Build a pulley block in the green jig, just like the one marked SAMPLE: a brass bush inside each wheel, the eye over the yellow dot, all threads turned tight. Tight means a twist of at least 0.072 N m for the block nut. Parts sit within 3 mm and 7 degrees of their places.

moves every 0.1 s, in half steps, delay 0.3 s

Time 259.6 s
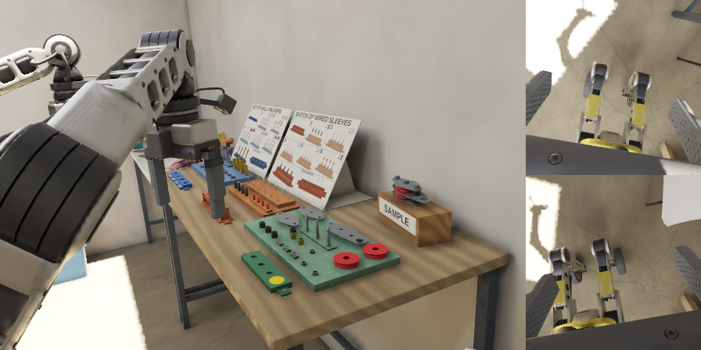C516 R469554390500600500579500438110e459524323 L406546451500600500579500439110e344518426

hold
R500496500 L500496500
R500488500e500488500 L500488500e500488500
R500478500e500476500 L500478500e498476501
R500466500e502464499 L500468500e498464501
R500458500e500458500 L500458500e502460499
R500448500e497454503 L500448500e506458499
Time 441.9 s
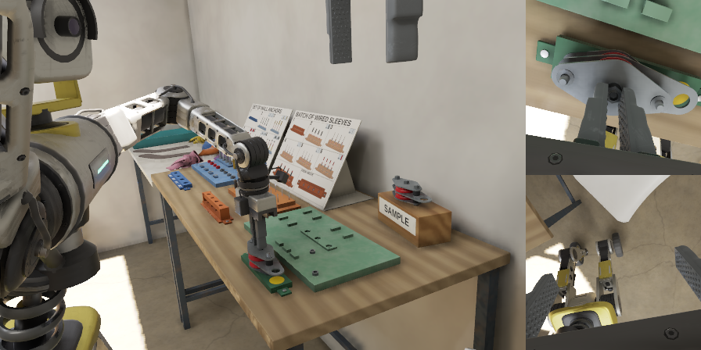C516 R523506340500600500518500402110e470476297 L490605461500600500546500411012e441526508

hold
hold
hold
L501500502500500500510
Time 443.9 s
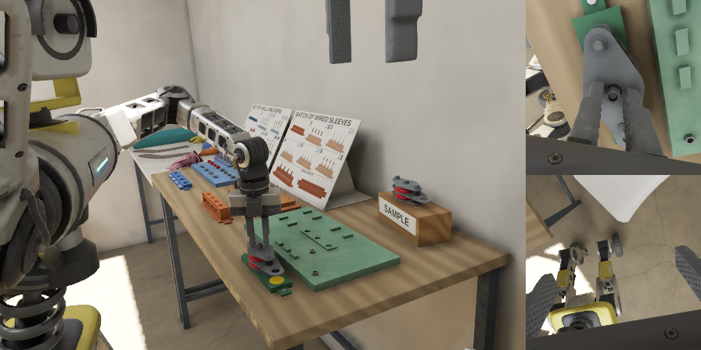C516 R523506340500600500518500402110e470475297 L490605461500600500600500492020e442526508

L500500500500382500500e500500500
L500500500502382499500
L500500500502382499500
L500500500500382500500e500498500
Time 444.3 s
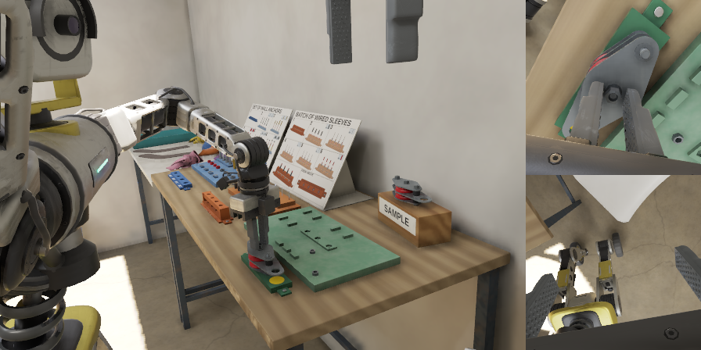C516 R523506339500600500518500402110e470476297 L490605461500600500562500578020e441527508

L500500500500380500500
L502500499502382499500
L500500500502382499500
L500500500502382499500e500500500
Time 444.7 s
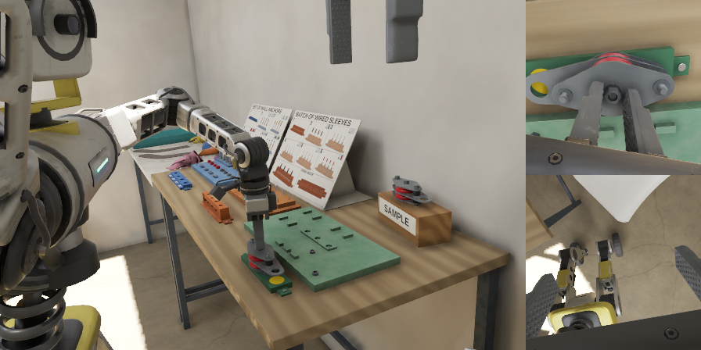C516 R523506340500600500518500402110e470476297 L490605461500600500480500598020e441527508

L500500500499382498500
L500500500499382498500
L500500500500380500500e502502499
L500500500500406500480
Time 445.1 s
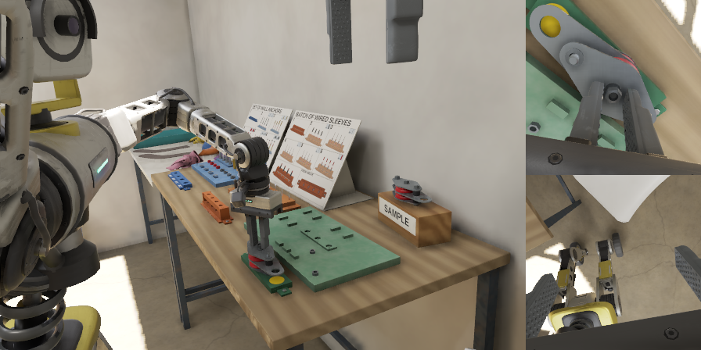C516 R523506339500600500518500402110e470476297 L490605461500600500412500548020e441528508

L500500500500454500500
hold
hold
L500500500500526500500
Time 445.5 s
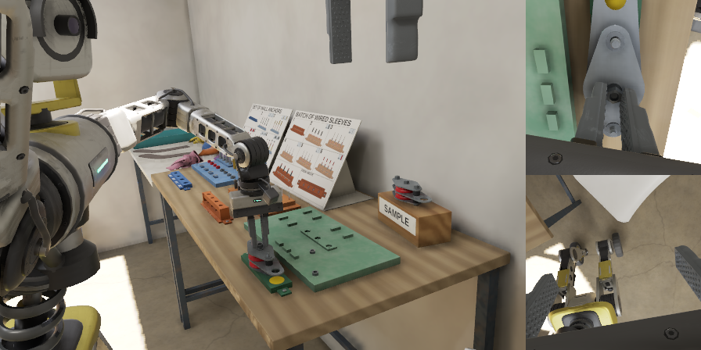C516 R523506339500600500518500402110e470476297 L490605461500600500403500476013e441528508

L500502500500572500500
L500502500501606502500e505494497
L500502500501618502500
L500502500500618500500
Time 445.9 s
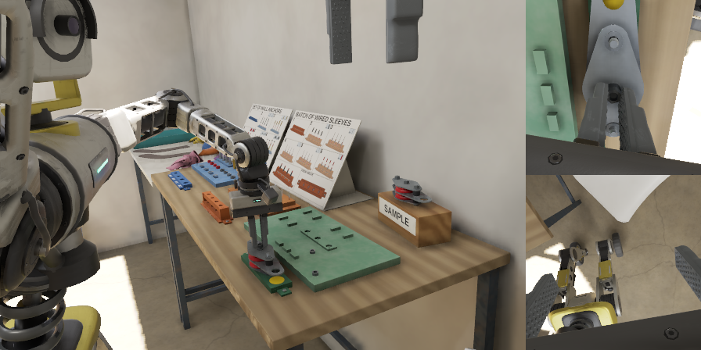C516 R523506339500600500518500402110e470476297 L490605461500600500401500489012e441528508

L500502500500618500500e502496499
L500502500500618500500
L500502500501620502500
L498502501501620502500
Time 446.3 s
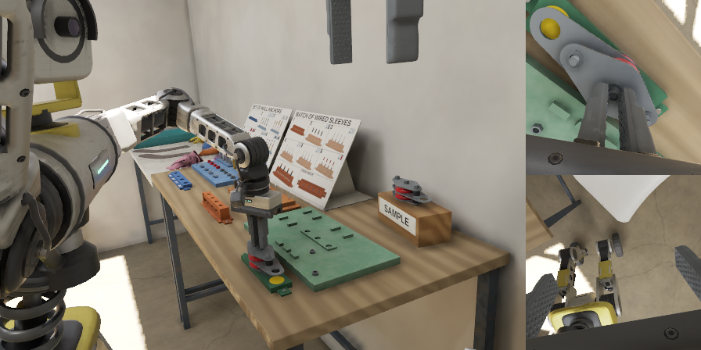C516 R523506339500600500518500402110e470476297 L490605461500600500419500559012e441528508

L498502501498618501500e498494501
L501502502498618501500
L501502502501618502500
L500502500501618502500
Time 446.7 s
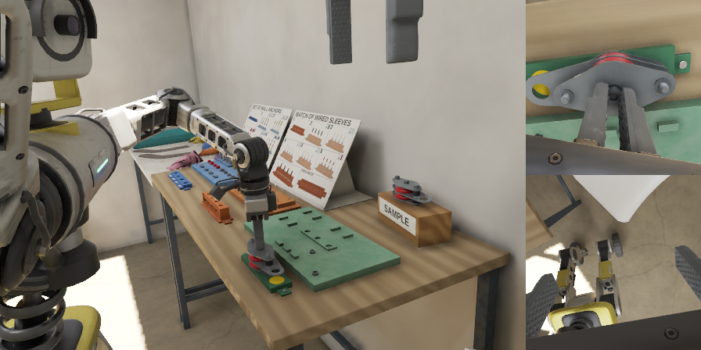C516 R523506339500600500518500402110e470476297 L490605461500600500494500600012e441527508

L500502500500618500500e500496500
L499502503500618500500
L501502502500618500500
L501502502500620500500
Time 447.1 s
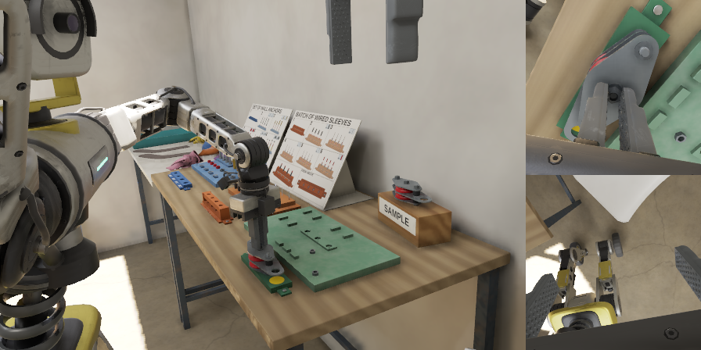C516 R523506339500600500518500402110e470475296 L490605461500600500572500569012e442527508

L501502502500620500500e505494496
L500502500500618500500
L500502500501618502500
L501502502501618502500
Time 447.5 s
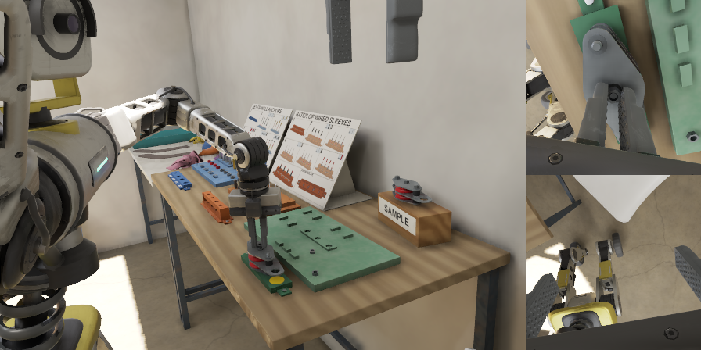C516 R523506339500600500518500402110e470475296 L490605461500600500599500489012e441527508

L501502502500618500500e500498500
L500502500500618500500
L500502500500618500500
L501502502501592502500e504496498
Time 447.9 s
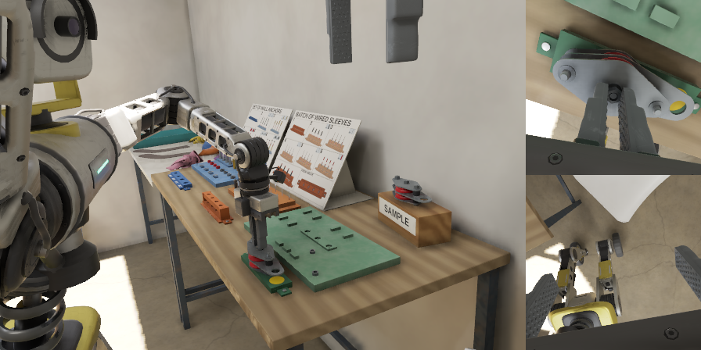C516 R523506339500600500518500402110e470476297 L490605461500600500555500417012e442526508

L501502502500546500500
L500502500500514500500
hold
hold
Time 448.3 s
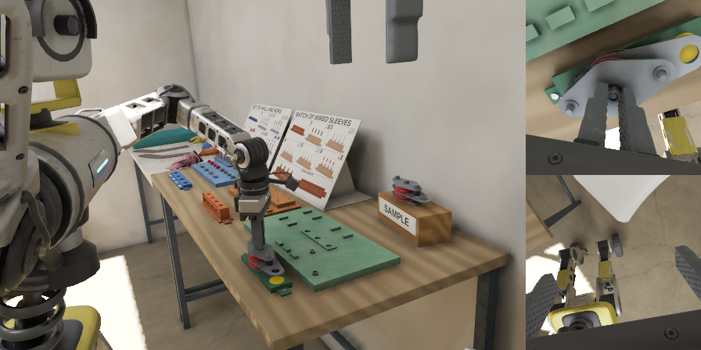C516 R523506339500600500518500402110e470476297 L490605461500600500479500402012e442526508

L500502500500498500510
L500502500500498500508
hold
hold
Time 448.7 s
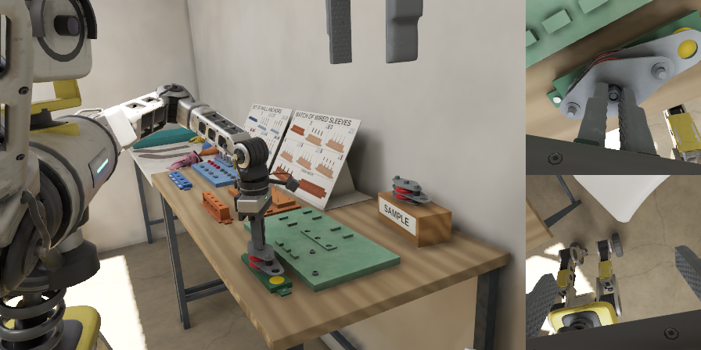C516 R523506339500600500518500402110e470476297 L490605461500600500473500404017e442525508

L500498500500474500500
L500498500500428500500
L500500500500394500500e500500500
L500500500500382500500
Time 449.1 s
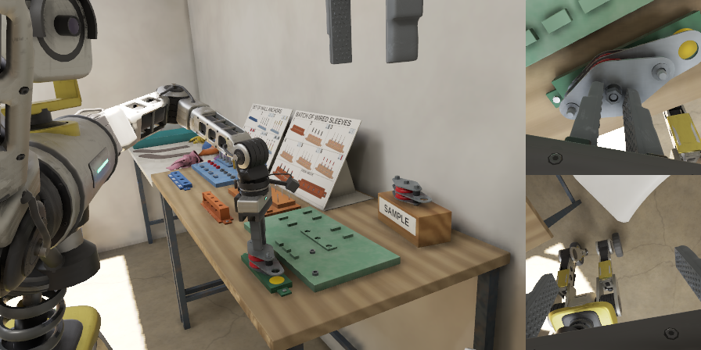C516 R523506339500600500518500402110e470476297 L490606461500600500473500404020e442525508

L500500500502382499500
L498500501502382499500e500500500
L500500500499382498500
L502500499499382498500
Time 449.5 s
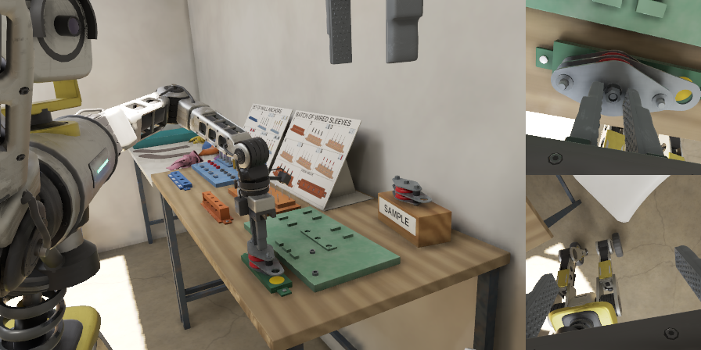C516 R523506340500600500518500402110e470476297 L490605461500600500539500408020e442526508

L500502500500380500500e502500499
L500500500500380500500
L500498500502382499500
L500500500502382499500
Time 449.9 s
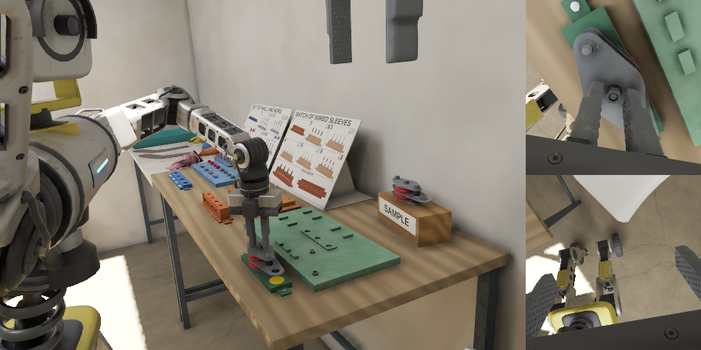C516 R523506340500600500518500402110e470476297 L490605461500600500598500481020e441526508

L500502500499382498500e498500501
L500500500499382498500
L500498500502382499500
L500500500500382500500
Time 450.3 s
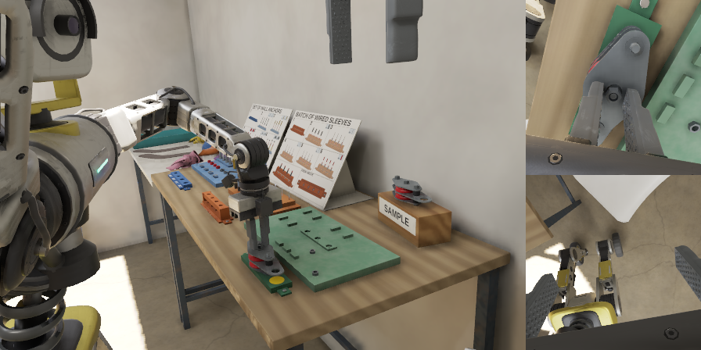C516 R523506340500600500518500402110e470476297 L490605461500600500578500563020e441527508

L500502500500382500500e500498500
L500500500500382500500
L502498499502382499500
L500500500502380499500
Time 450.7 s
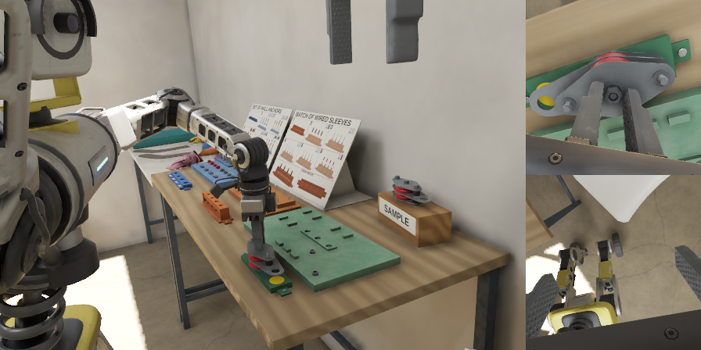C516 R523506339500600500518500402110e470475296 L490605461500600500502500600020e441528508

L500502500500380500500e500500500
L500500500500382500500
L500498500502382499500
L500500500502382499500e502498499
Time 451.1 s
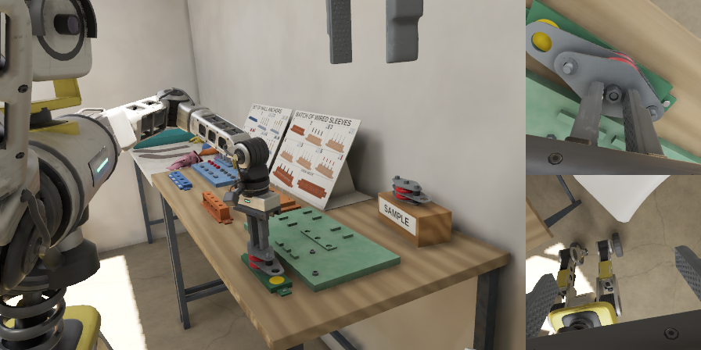C516 R523506339500600500518500402110e470476297 L490605461500600500424500565020e441528508

L500502500500408500480
L500500500500454500500
hold
hold
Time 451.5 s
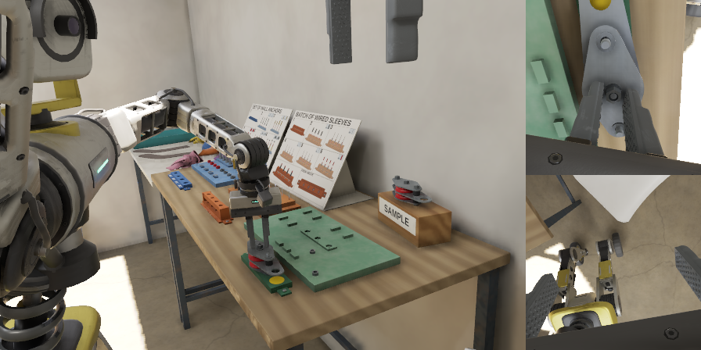C516 R523506340500600500518500402110e470476297 L490605461500600500401500486020e441528508

L500500500500526500500
L500500500500572500500
L500500500500606500500
L500500500498618501500e500494500
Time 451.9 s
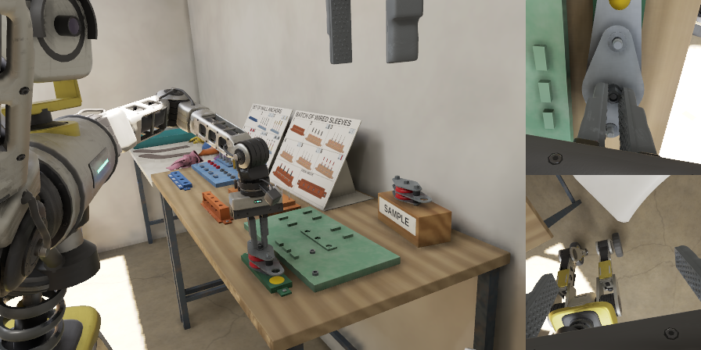C516 R523506339500600500518500402110e470476297 L490605461500600500403500475012e441528508

L500500500499618503500
L500500500501618502500
L500500500500618500500
L498500501500618500500e498494501
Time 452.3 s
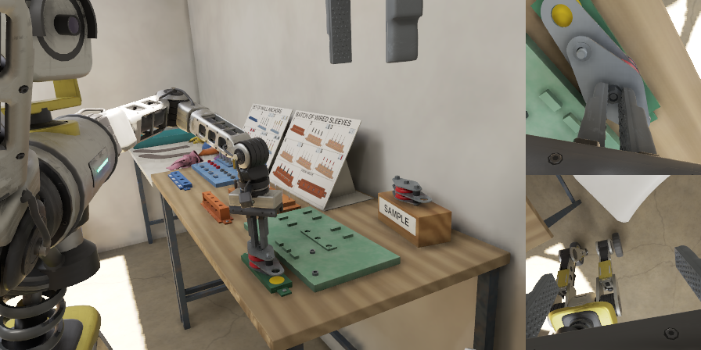C516 R523506340500600500518500402110e470476297 L490605461500600500409500540012e441528508

L498500501500618500500
L500500500500620500500
L500500500501620502500
L500500500501618502500e504494498
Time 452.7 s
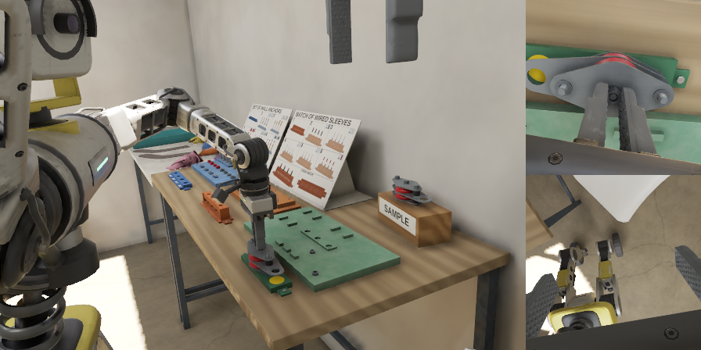C516 R523506340500600500518500402110e470475296 L490605461500600500482500598012e441527508

L500500500501618502500
L500500500498618501500
L500500500498618501500
L500500500500618500500e500494500
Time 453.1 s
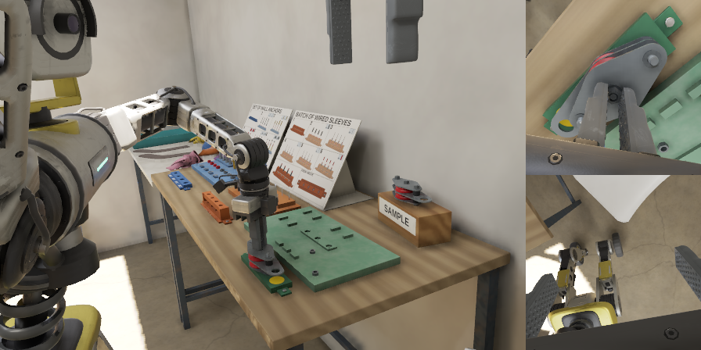C516 R523506339500600500518500402110e470475296 L490606461500600500564500577012e442527508

L500500500500620500500
L501500502501620502500
L501500502501618502500e502496499
L500500500500618500500
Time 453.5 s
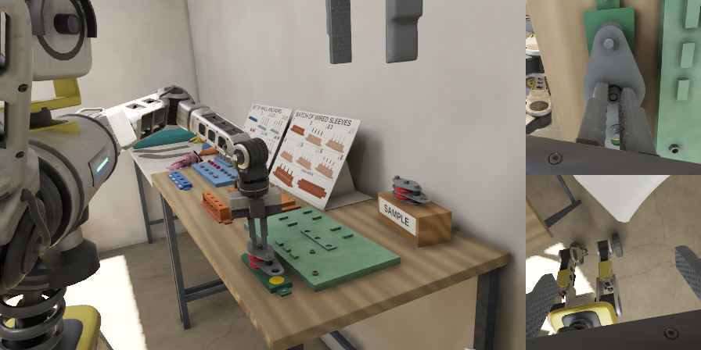C516 R523506340500600500518500402110e470475297 L490606461500600500599500511012e441527508

L500500500500618500500
L501500502500618500500e500494500
L501500502501618502500
L500500500501618502500
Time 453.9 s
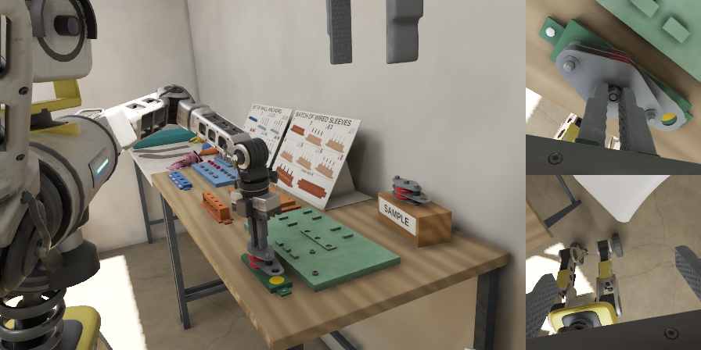C516 R523506339500600500518500402110e470476297 L490606461500600500564500423012e442526508

L500500500500592500500
L501500502500546500500
hold
L500500500500502500500
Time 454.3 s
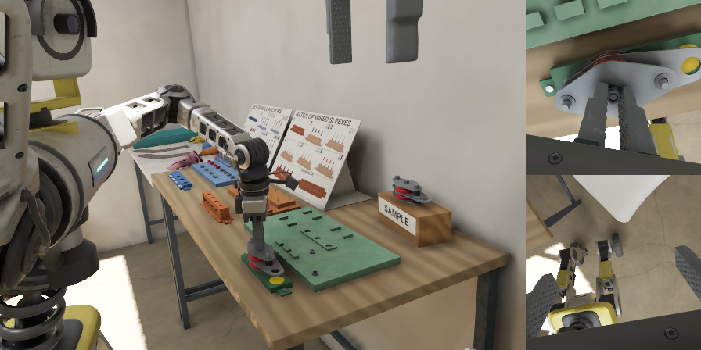C516 R523506339500600500518500402110e470475297 L490606461500600500485500401012e442526508

hold
hold
L500500500500500500510
L500500500500500500508
hold
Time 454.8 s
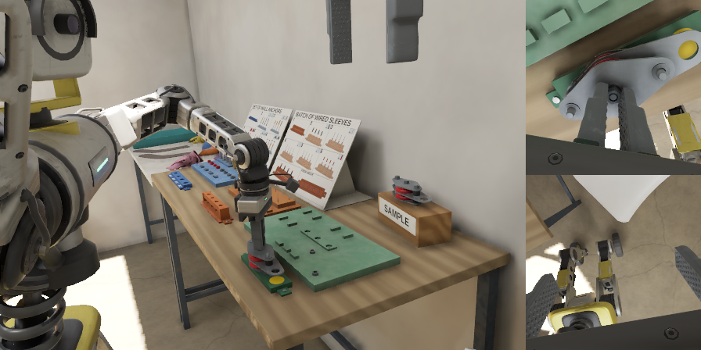C516 R523506339500600500518500402110e470475297 L490606461500600500473500404012e442526508

hold
L500500500500474500500
L500500500502428499500e502496499
L500500500502394499500
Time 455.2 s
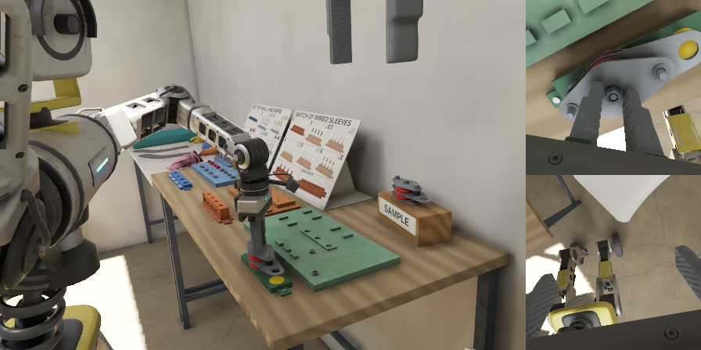C516 R523506340500600500518500402110e470475297 L490606461500600500473500404020e442526508

L500500500500382500500
L498500501500380500500e498500501
L500500500500382500500
L500500500499382498500
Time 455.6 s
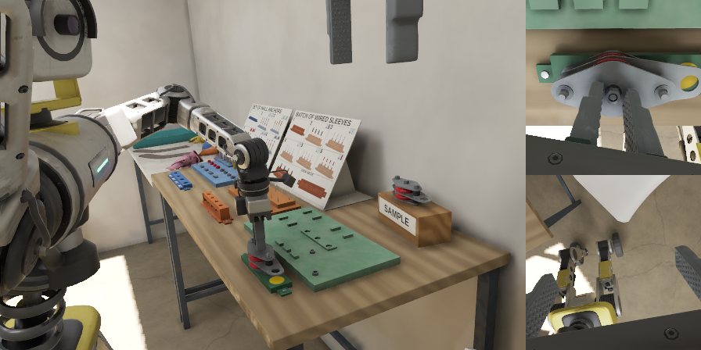C516 R523506339500600500518500402110e470476297 L490606461500600500528500404020e442526508

L500500500500382500500e500500500
L500500500502382499500
L500500500502382499500
L500500500499382498500
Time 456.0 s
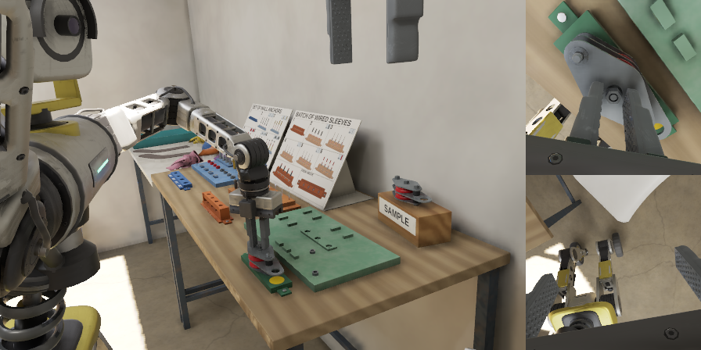C516 R523506339500600500518500402110e470476297 L490606461500600500592500460020e441526508

L500500500499382498500e498500501
L500500500502382499500
L502500499502380499500
L499502498500380500500e500502500
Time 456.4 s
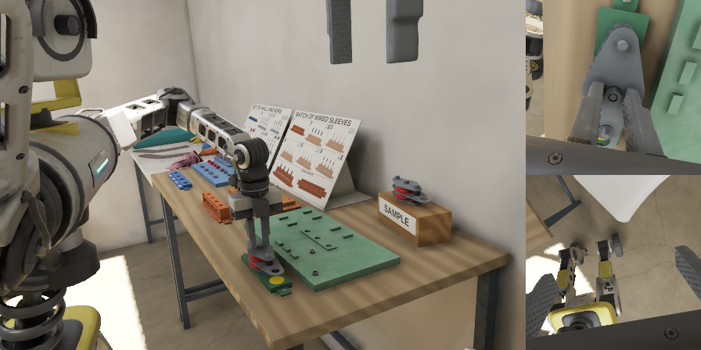C516 R523506340500600500518500402110e470476297 L490606461500600500590500544020e441527508

L500500500500382500500
L500498500500382500500
L500500500502382499500e500500500
L500502500502382499500
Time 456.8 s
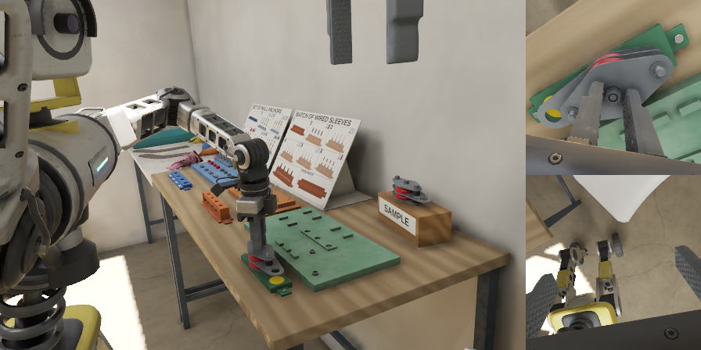C516 R523506339500600500518500402110e470475296 L490606461500600500523500597020e441527508

L500500500501382497500
L500500500499382498500e496498502
L500500500500382500500
L500500500500382500500
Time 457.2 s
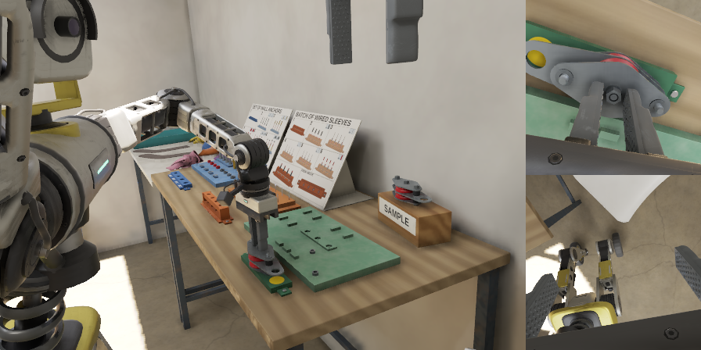C516 R523506339500600500518500402110e470476297 L490606461500600500450500586020e442528508

L500500500500382500500
L500500500500406500480
L500500500500452500500
hold
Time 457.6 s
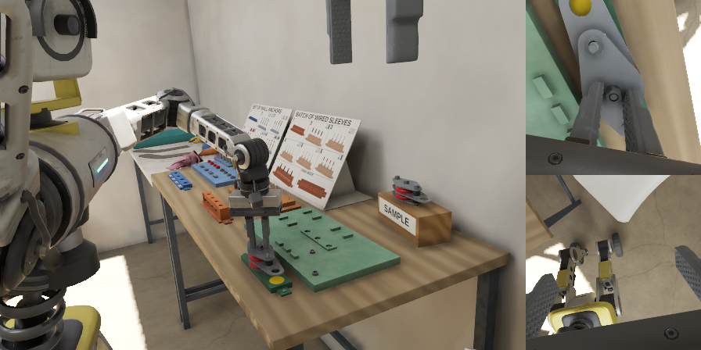C516 R523506339500600500518500402110e470476297 L490606461500600500400500506020e441528508

hold
L500500500500528500500e502490499
L500500500500574500500
L500500500500606500500
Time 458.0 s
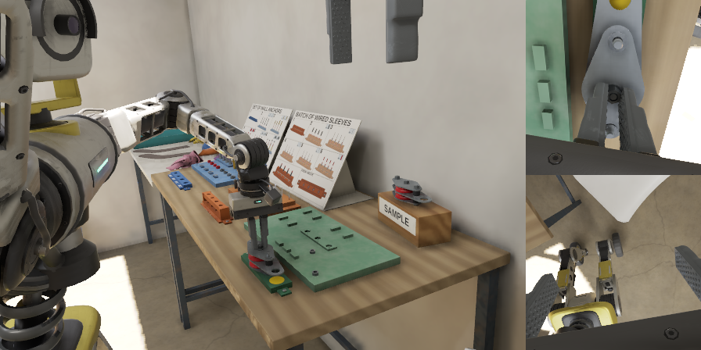C516 R523506339500600500518500402110e470476297 L490606461500600500403500475012e441529509

L500500500500616500500
L500500500500618500500e505496496
L500500500501618502500
L500500500501618502500
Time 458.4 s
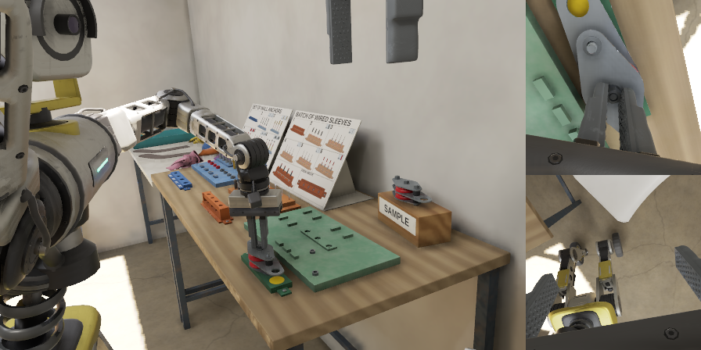C516 R523506340500600500518500402110e470476297 L490606461500600500405500530012e441528508

L500500500500618500500
L500500500498618501500e502494499
L500500500498620501500
L500500500500620500500
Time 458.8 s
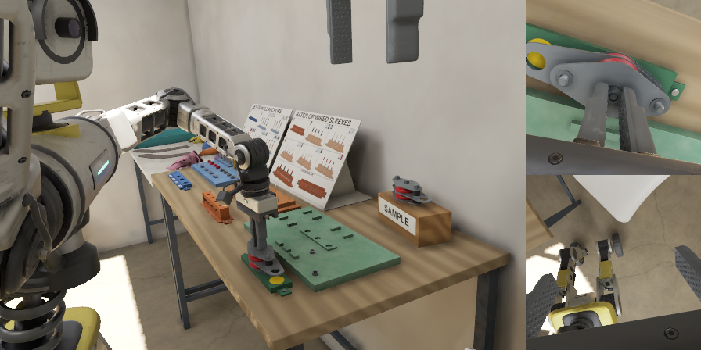C516 R523506340500600500518500402110e470476297 L490606461500600500462500592012e441528508

L500500500500618500500
L500500500500618500500e500494500
L500500500501618502500
L500500500501618502500
